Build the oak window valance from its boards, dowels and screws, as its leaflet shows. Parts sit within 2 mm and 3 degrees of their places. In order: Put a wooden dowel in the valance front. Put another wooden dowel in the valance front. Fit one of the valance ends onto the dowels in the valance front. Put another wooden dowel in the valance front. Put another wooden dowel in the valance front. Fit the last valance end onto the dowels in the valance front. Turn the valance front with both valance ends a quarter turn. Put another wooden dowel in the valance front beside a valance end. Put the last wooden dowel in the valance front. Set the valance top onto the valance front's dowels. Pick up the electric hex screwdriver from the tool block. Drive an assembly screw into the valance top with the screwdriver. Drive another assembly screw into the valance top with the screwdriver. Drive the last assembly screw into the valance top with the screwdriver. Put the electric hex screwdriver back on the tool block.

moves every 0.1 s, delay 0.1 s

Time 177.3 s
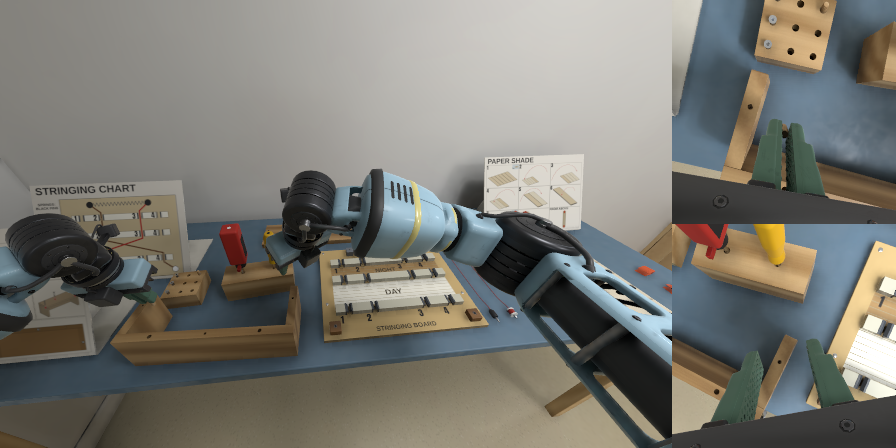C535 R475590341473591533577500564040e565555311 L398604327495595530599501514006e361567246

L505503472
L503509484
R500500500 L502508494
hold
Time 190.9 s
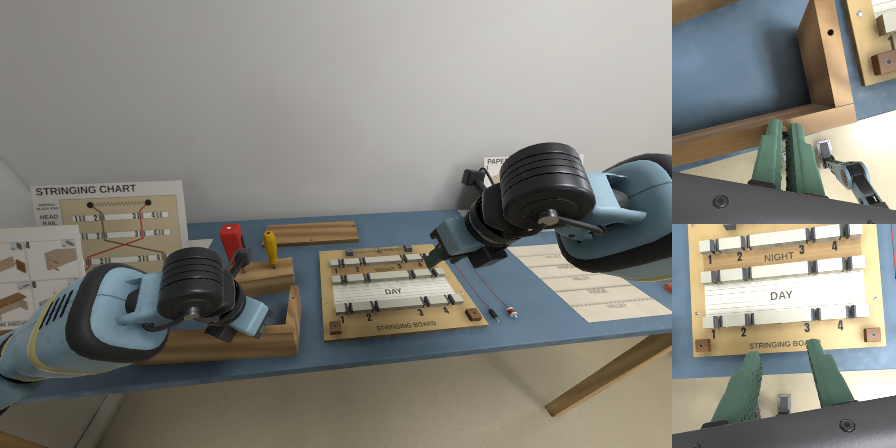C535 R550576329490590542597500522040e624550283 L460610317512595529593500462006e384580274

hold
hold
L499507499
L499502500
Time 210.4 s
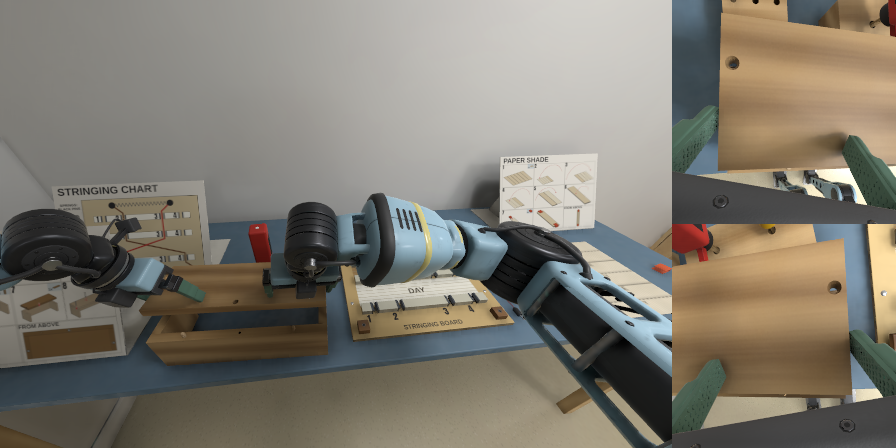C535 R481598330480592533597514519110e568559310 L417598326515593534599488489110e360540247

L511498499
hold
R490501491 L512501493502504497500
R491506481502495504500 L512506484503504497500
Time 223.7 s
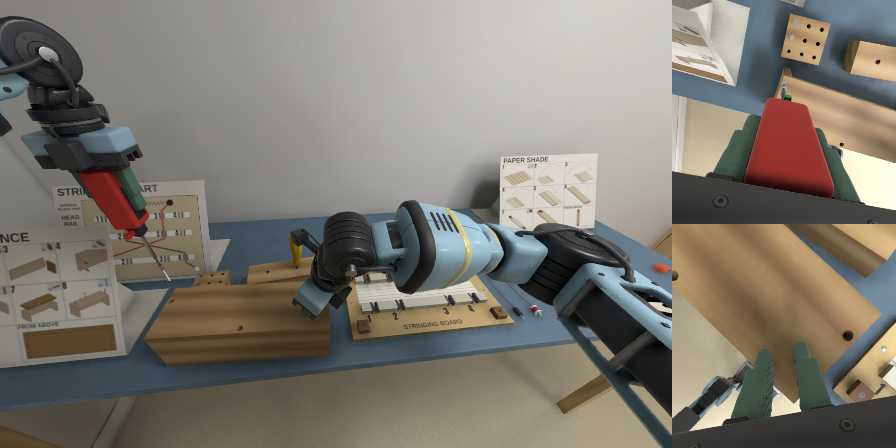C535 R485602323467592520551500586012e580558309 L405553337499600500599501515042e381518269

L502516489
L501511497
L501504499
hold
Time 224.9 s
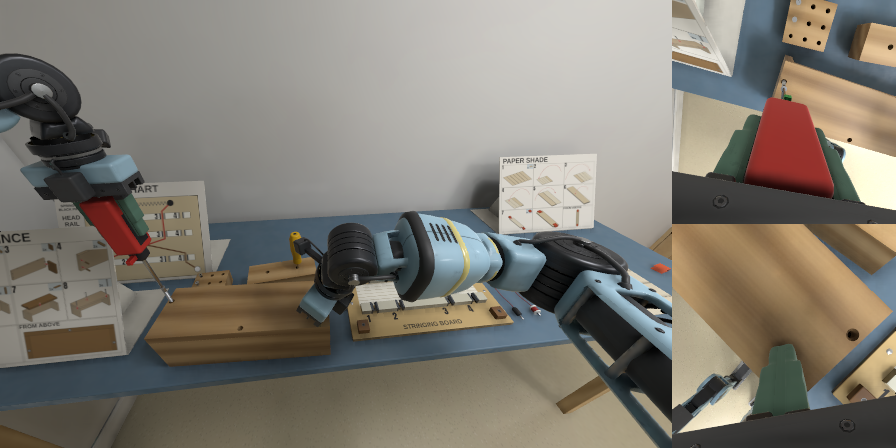C535 R487606323466592519549500587000e582562308 L407562331499600500599501515042e374521263

R500516499 L499510501
L499505502
hold
hold
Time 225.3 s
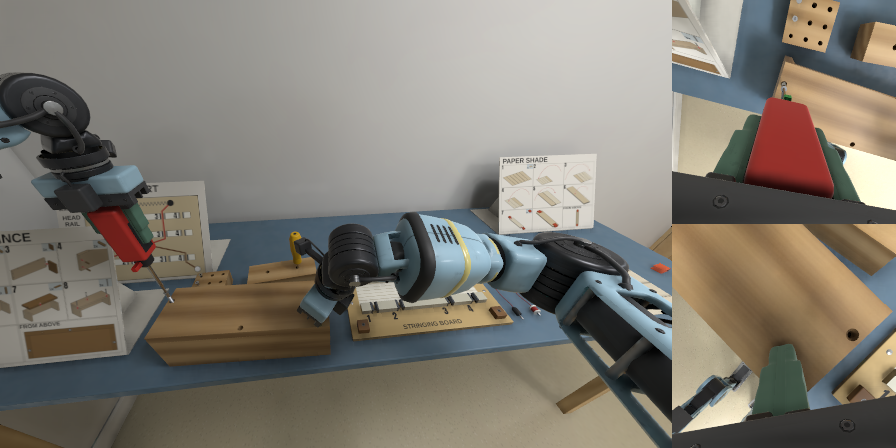C535 R487606323466592519549500587000e582562308 L407565332499600500599501515042e373522263

hold
hold
hold
L499498502
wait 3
L499501502
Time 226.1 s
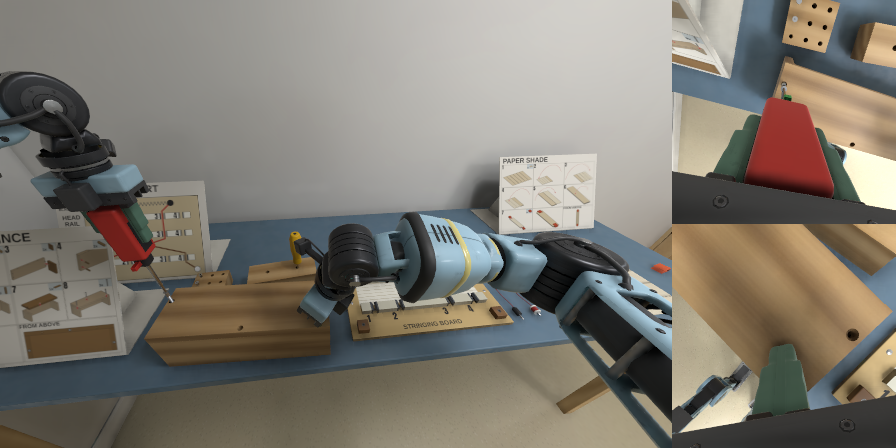C535 R487606323466592519549500587000e582562308 L407565332499600500599501515042e373522263

L499504502
L499506501
L500506501
L500509501
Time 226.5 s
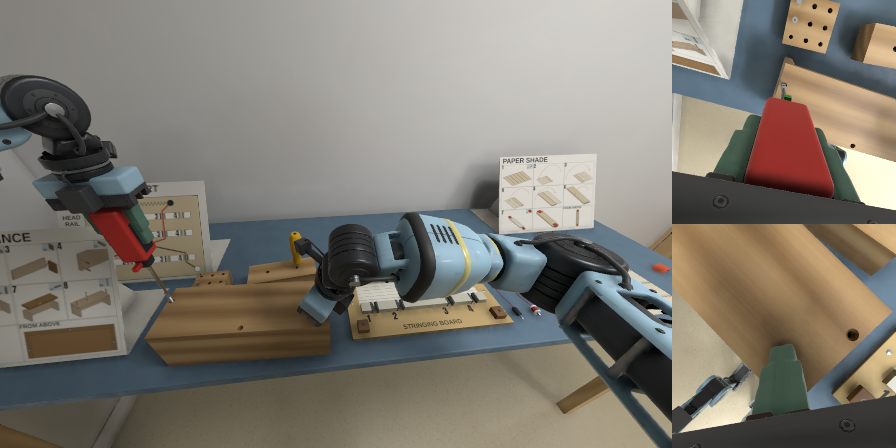C535 R486606323466592520549500587000e582562308 L407566332499600501599501515042e373523264

L499512502
L498514502
L498515502
L498516502
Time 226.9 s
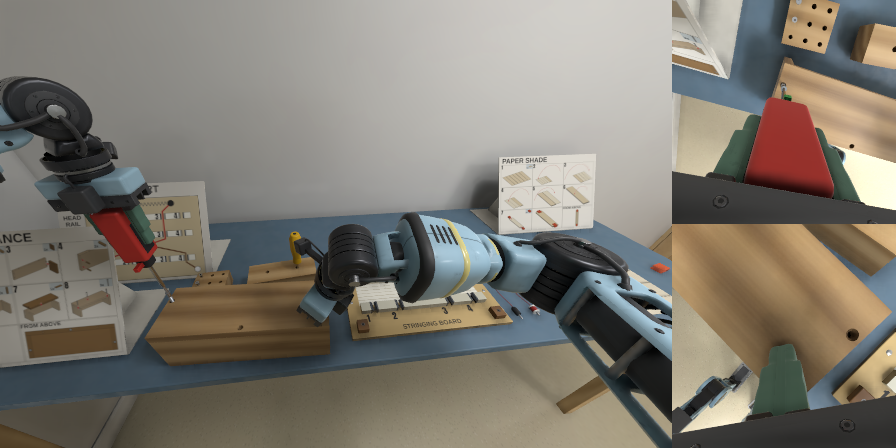C535 R486606323466592520549500587000e582562308 L407566332499600501599501516042e373523264

hold
hold
L498515502
L498515502
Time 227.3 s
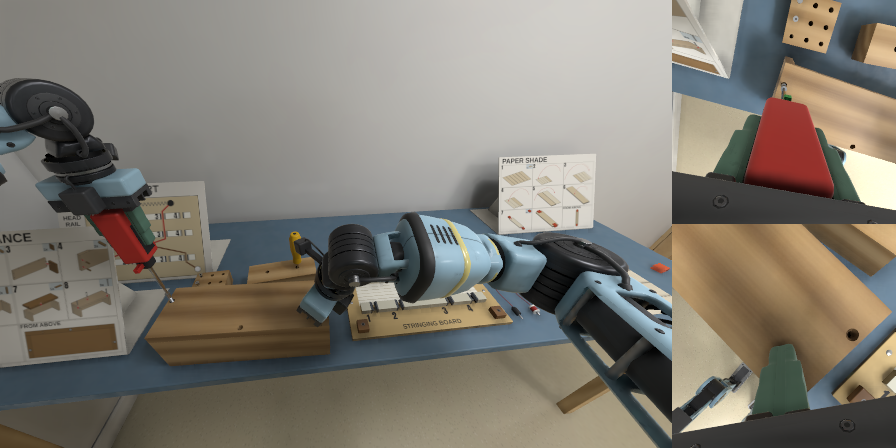C535 R486606323466592520549500587000e582562308 L407567332499600500599501516042e373523264

L498515502
L498515503
L499515503
L499515502
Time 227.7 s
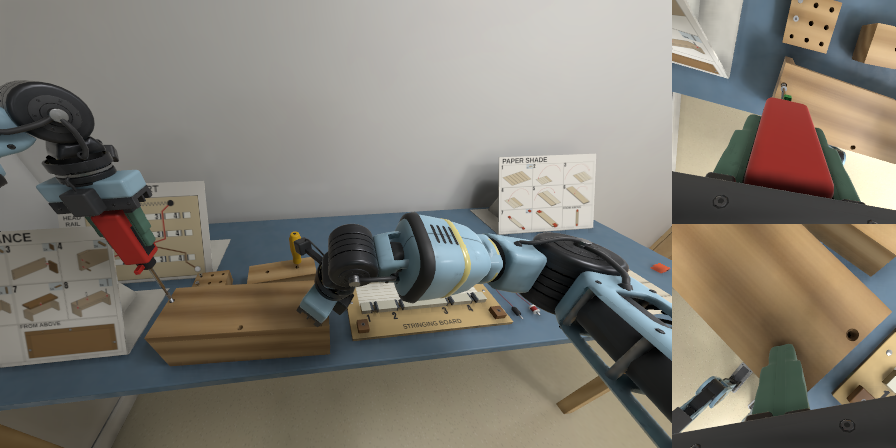C535 R486606323466592520549500587000e582562308 L407567332499600500599501517042e373523264

L499515502
L498515502
L498515503
L498515503
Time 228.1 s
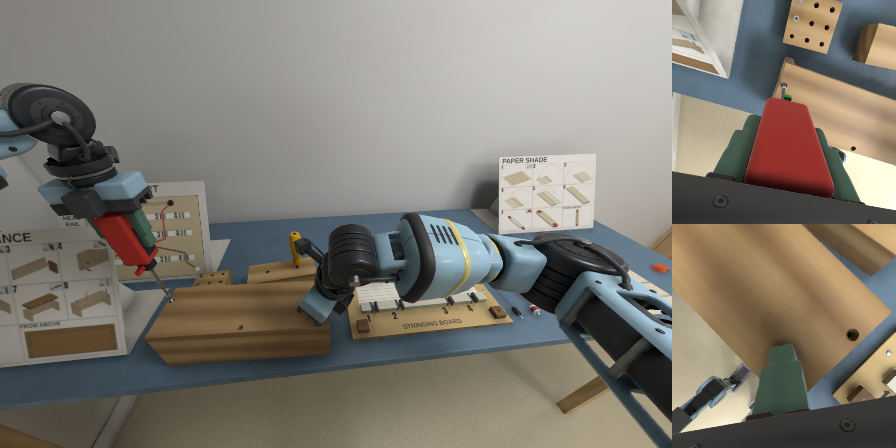C535 R486606323466592520549500587000e582562308 L407568332499600500599501517042e373524264

L499516503
hold
L499516502
hold
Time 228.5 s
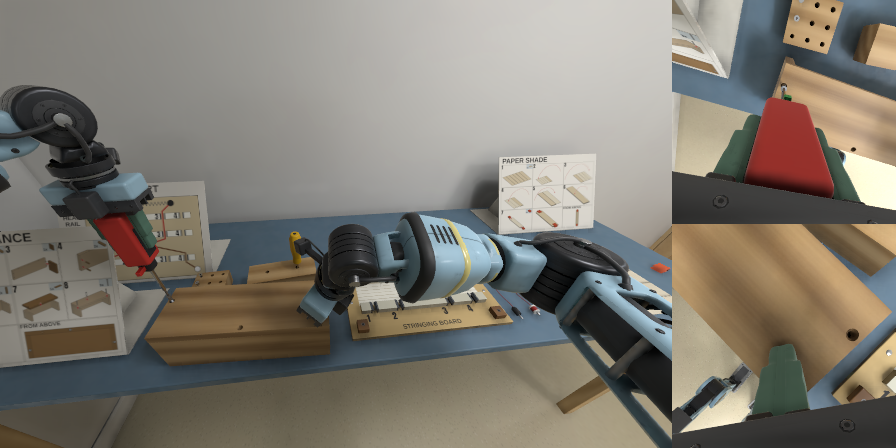C535 R486606323466592520549499587000e582562308 L407568332499600500598501517042e373524264

L498516503
L498516503
hold
L499516502
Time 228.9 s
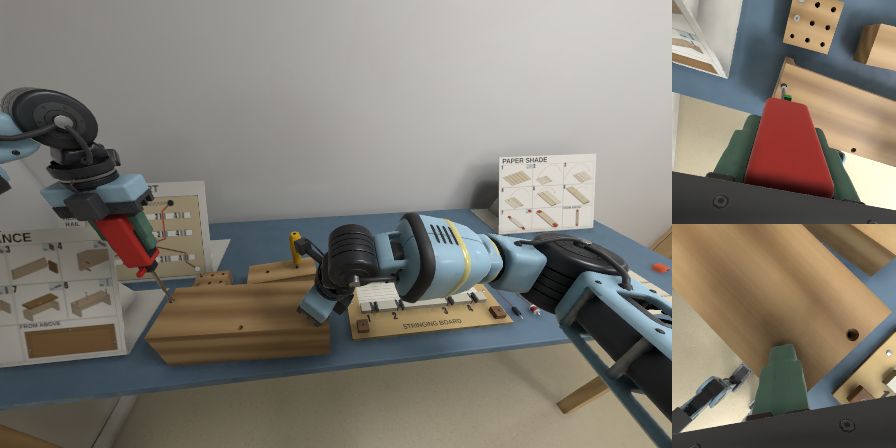C535 R486606323466592520549499587000e582562308 L407569332499600500598501517042e373524264

L499516502
L498516503
L498517503
hold
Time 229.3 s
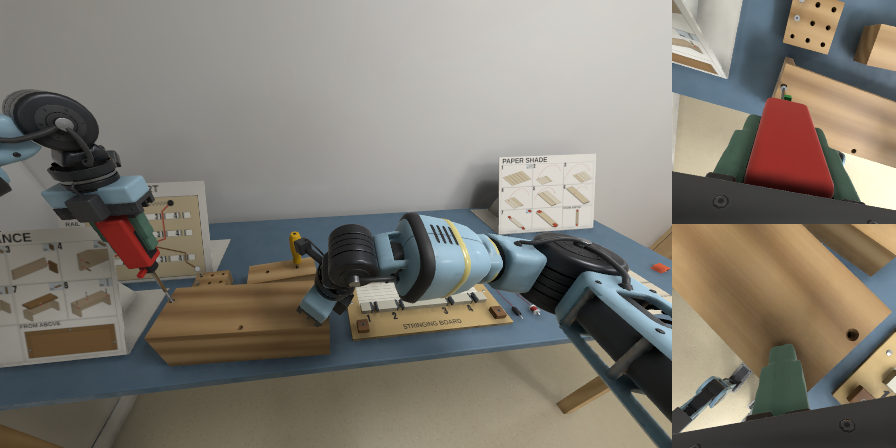C535 R486606323466592520549499587000e582562308 L407570332499600500598501518042e372524264

hold
L499517502
hold
L498517503
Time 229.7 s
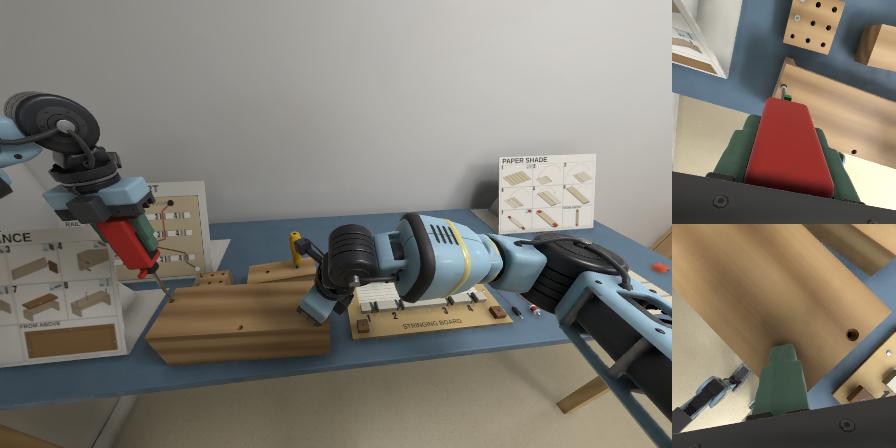C535 R486606323466592520549499587000e582562308 L407570332499600500598501518042e372525264

hold
hold
L499517502
hold
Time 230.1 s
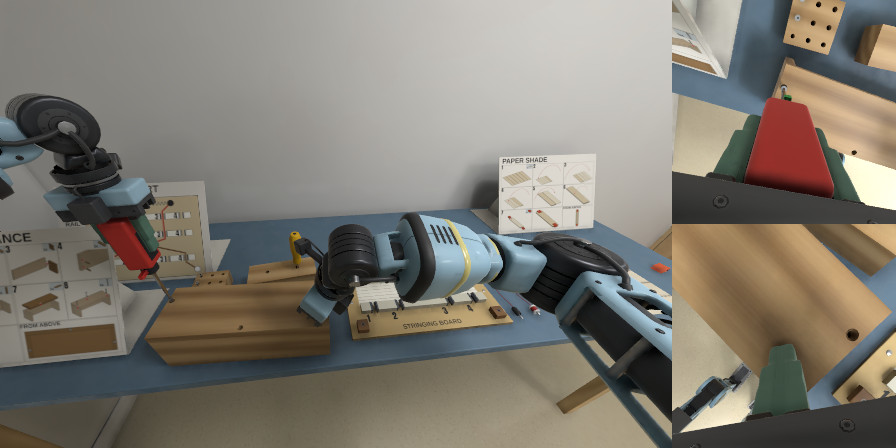C535 R486606323466592520549499587000e582562308 L407571332499600500598501518042e372525264

L498517502
L498517503
hold
L499517503
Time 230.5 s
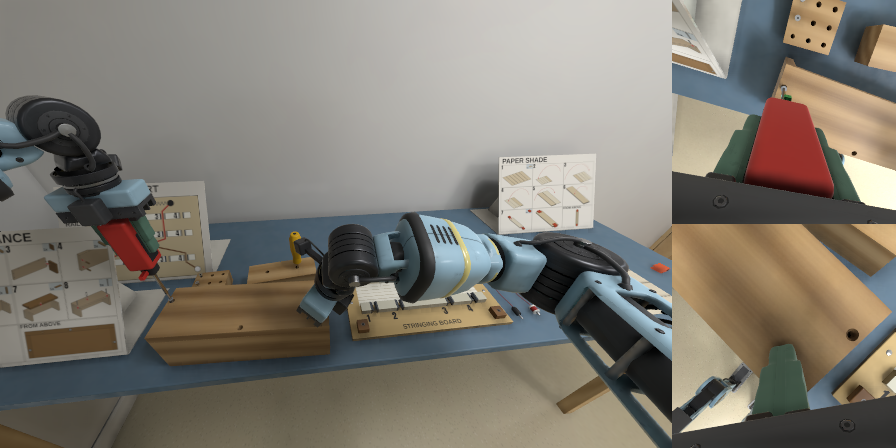C535 R486606323466592520549499587000e582562308 L407571332499600500598501519042e372525264

hold
L499517502
hold
L498517502
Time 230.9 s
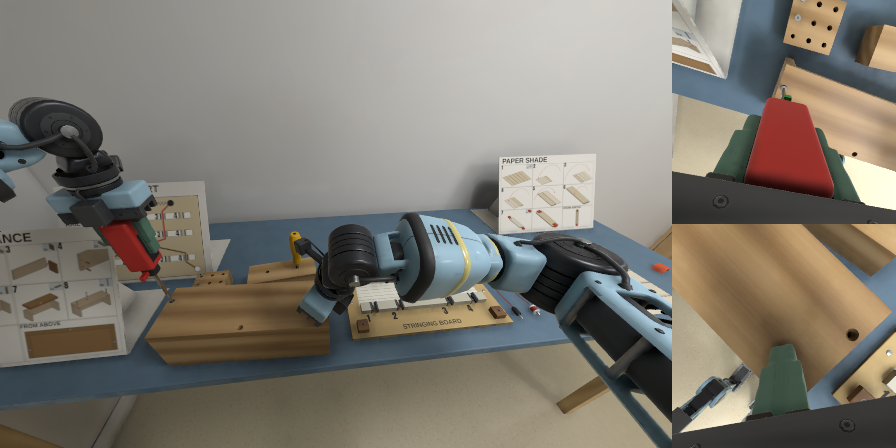C535 R486606323466592520549499587000e582562308 L407572332499600500598501519042e372525264

hold
L499517503
L499517503
hold
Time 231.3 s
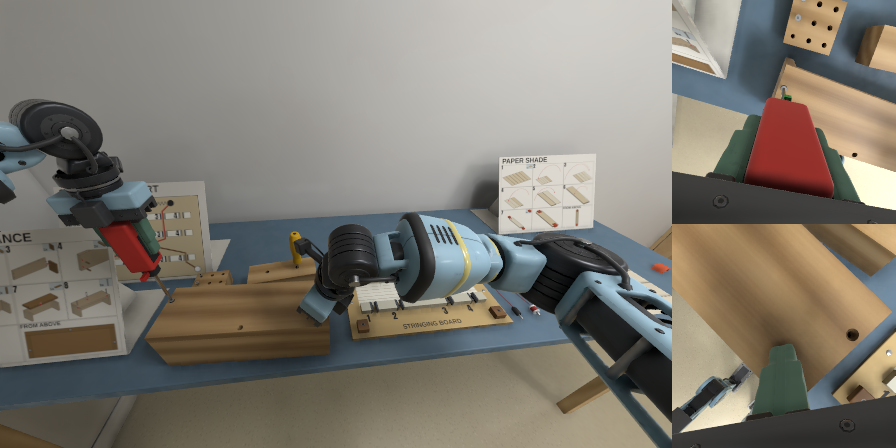C535 R486606323466592520549499587000e582562308 L407572332499600500598501519042e372525264

L498517502
hold
L499517502
L499517503
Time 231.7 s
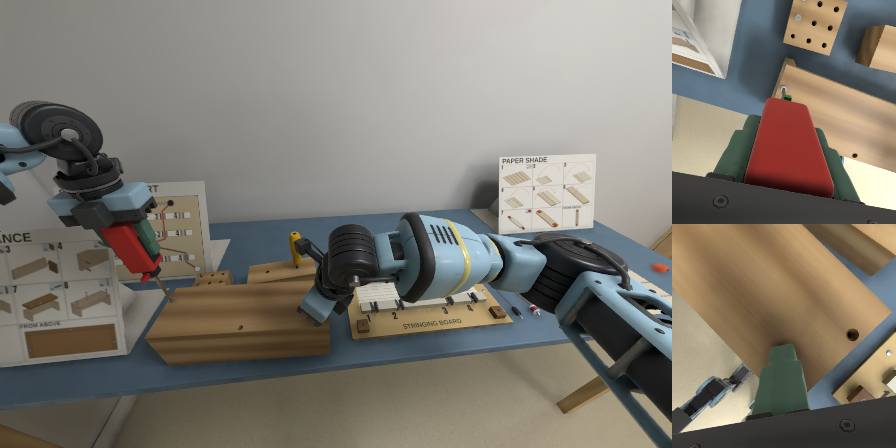C535 R486606323466592520549499587000e582562308 L406573332499600500598501519042e372526264

L499517503
hold
L499517502
L499517502
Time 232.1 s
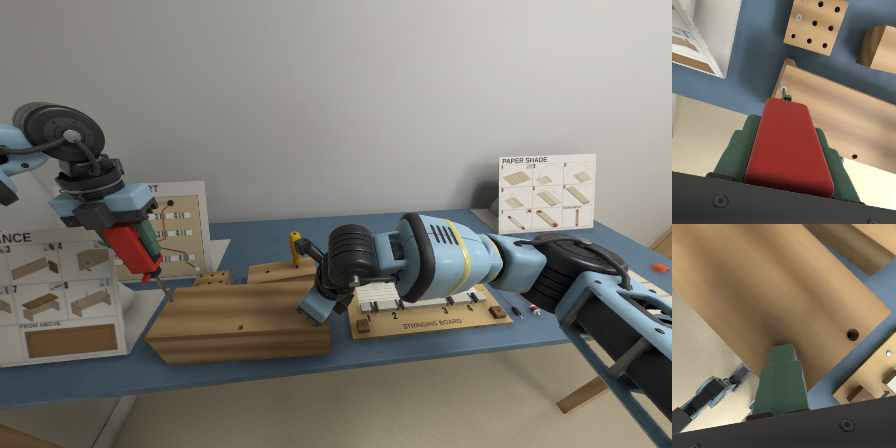C535 R486606323466592520549499587000e582562308 L407573332499600500598501521042e372526264

hold
L499518503
hold
hold
hold
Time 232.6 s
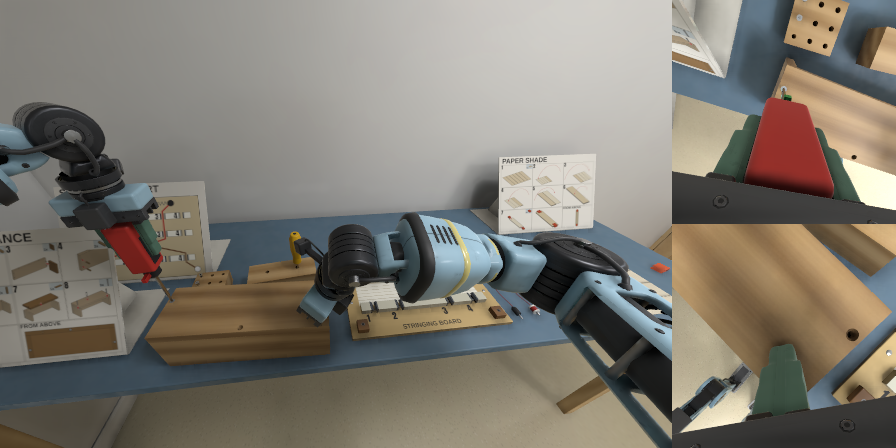C535 R486606323466592520549499587000e582562309 L407573332499600500598501521042e372526264

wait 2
L498517502500503500500
L498516502500499500500
L498512502
L499508502
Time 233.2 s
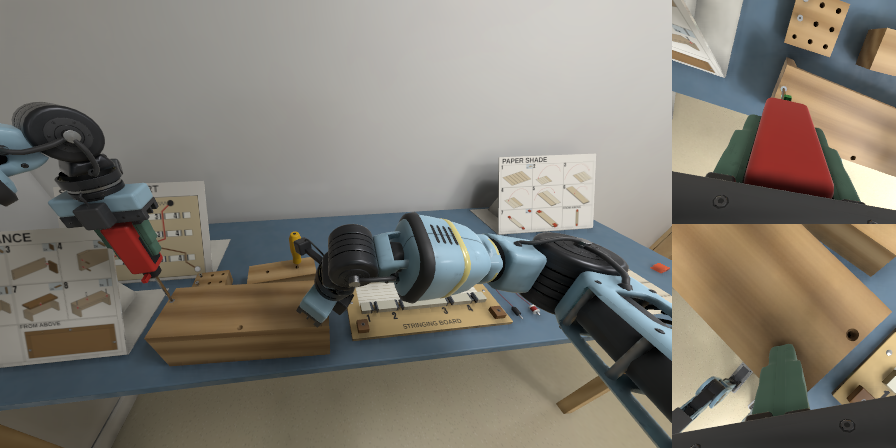C535 R486606323466592520549499587000e582562308 L407573332499600500597501522042e372526264

L499504502
L499500502
L499496502
L499492502
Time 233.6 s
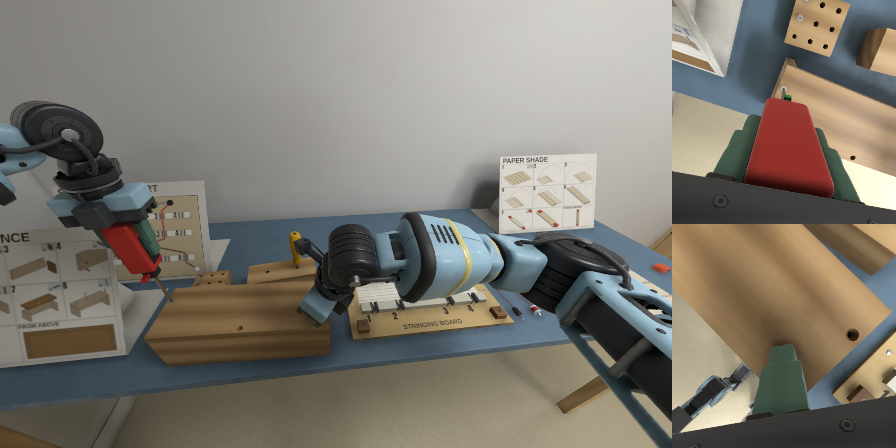C535 R487606323466592520549500587000e582562308 L407573331499600500598501522042e372526263

L500493502
hold
hold
hold
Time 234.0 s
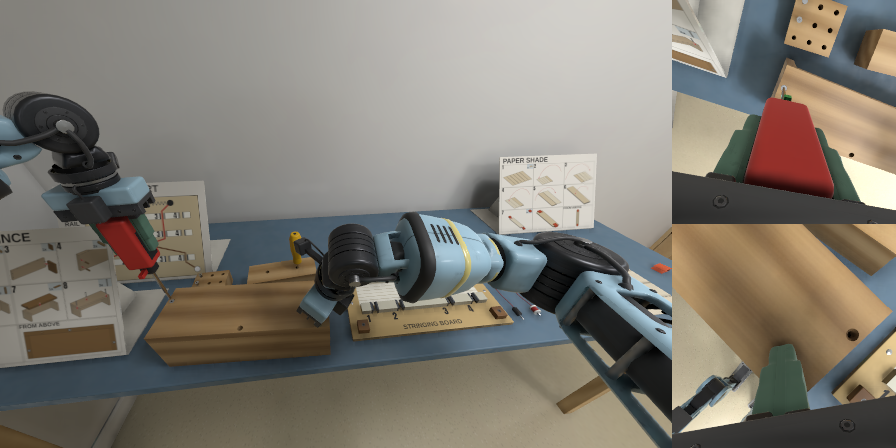C535 R487606323466592520549500587000e582562308 L407570332499600500598501521042e372525263

hold
hold
L499503501
L499504501
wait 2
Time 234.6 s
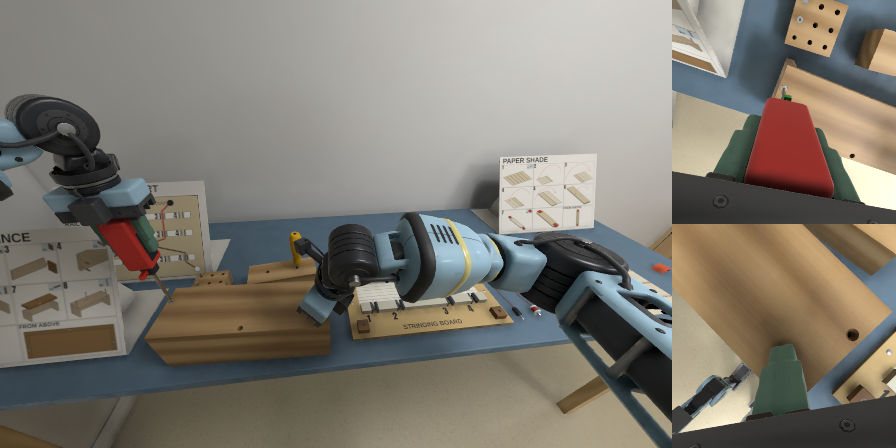C535 R487606323466592520549500587000e582562308 L407571332499600500598501521042e372525263

hold
L499493509
L497486518
L494489531500502500500
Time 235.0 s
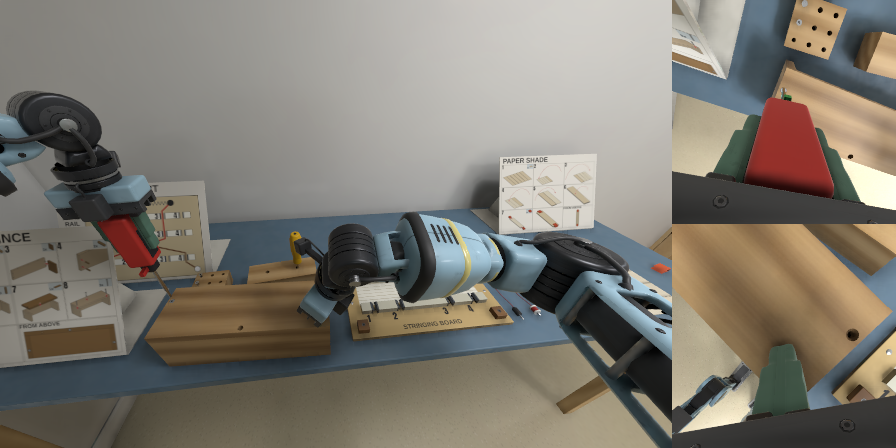C535 R487606323466592520549500587000e582562308 L406569334499600500598501522042e373525264

L491500541499503500500
L491517542499503500500
L493530537500502500500
L494535529500502500500
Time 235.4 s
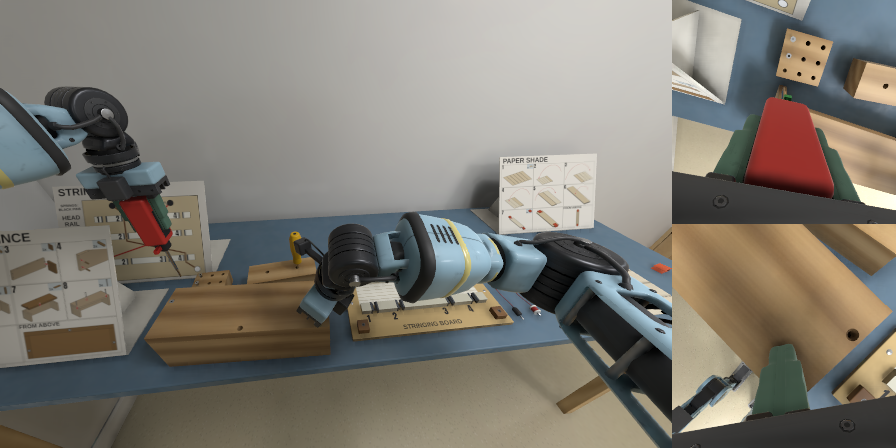C535 R487606323466592519549500587000e582562308 L403573351500600499598501518042e385527278

L494533523
L496527515501501500500
L498520509
L498511504
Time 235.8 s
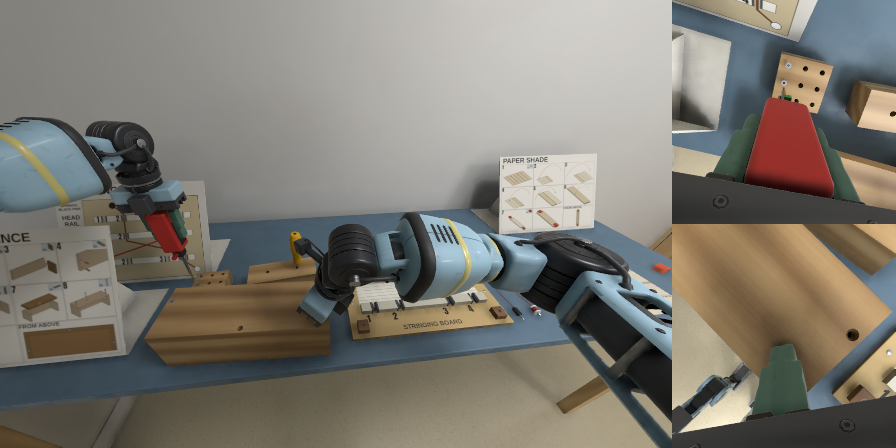C535 R487606323466592519549500587000e582562308 L402584358500600500599500516042e389532282

hold
hold
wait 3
L500500502
hold
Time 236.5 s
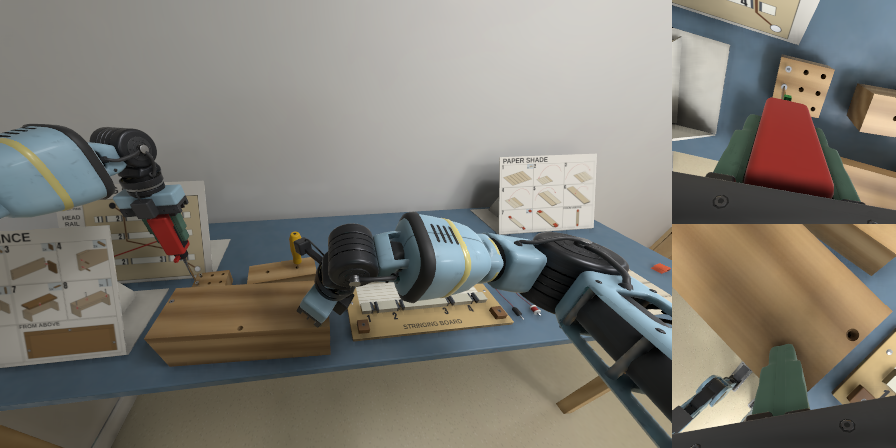C535 R487606323466592519549500587000e582562308 L401586358499600500599501516042e389534283

L500500501
hold
hold
L500502501
L501504501e501498501
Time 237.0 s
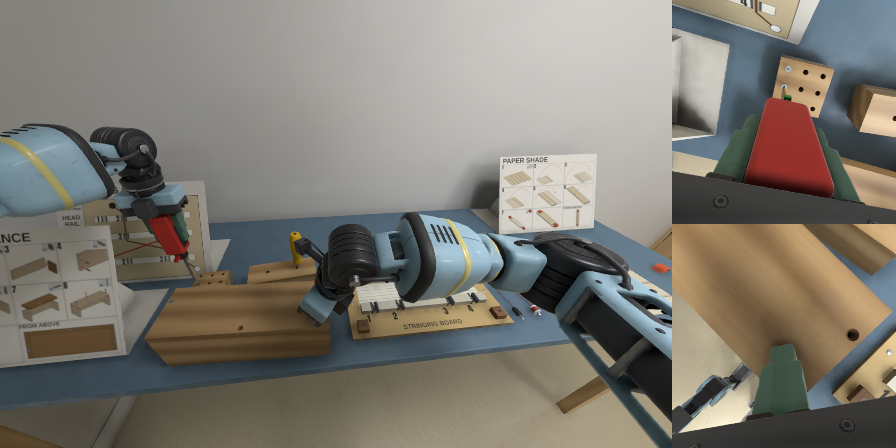C535 R487606323466592519549500587000e582562308 L401586358499600500599501516042e389534283

L500506501
L500505501
L499506501
L499505502
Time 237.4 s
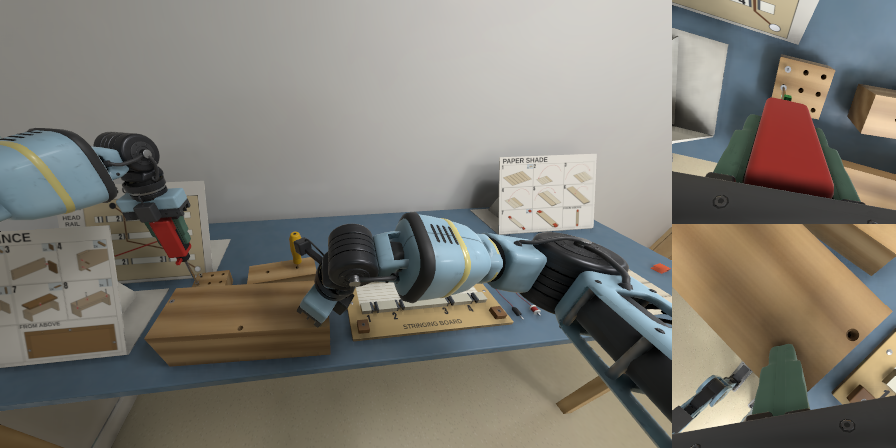C535 R487606323466592520549500587000e582562308 L402588358499600500599501516042e389534283

L500506501
L500505501
hold
hold
